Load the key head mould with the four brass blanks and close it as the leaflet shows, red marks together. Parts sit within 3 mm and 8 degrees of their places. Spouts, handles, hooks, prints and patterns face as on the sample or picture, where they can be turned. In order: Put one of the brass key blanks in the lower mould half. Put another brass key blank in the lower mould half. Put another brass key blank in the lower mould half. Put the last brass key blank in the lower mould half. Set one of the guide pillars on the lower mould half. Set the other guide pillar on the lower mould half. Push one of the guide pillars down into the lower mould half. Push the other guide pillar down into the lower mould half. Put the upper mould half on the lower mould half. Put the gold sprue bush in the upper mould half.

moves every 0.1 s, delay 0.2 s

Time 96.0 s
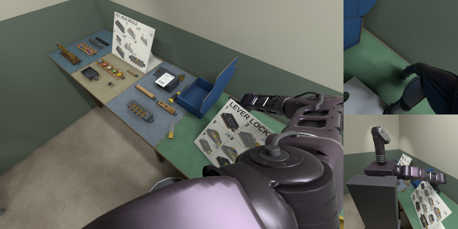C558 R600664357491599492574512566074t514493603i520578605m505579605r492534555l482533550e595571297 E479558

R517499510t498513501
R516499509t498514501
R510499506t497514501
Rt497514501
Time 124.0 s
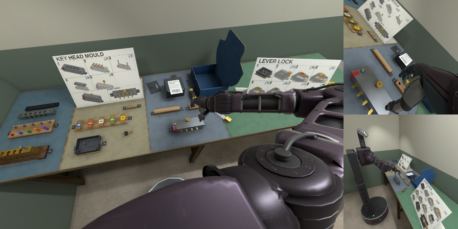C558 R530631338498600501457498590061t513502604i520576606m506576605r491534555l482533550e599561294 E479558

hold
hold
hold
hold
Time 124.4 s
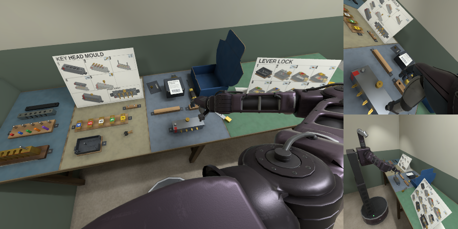C558 R530631338498600501457498590061t513502604i520576606m506576605r491534555l482533550e599561294 E479558

hold
hold
hold
hold
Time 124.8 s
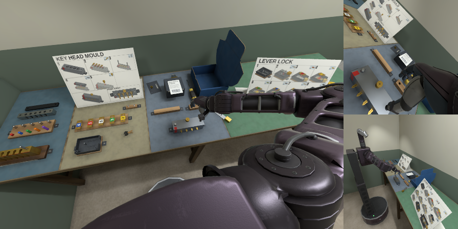C558 R530631338498600501457498590061t513502604i520576606m506576605r491534555l482533550e599561294 E479558

done
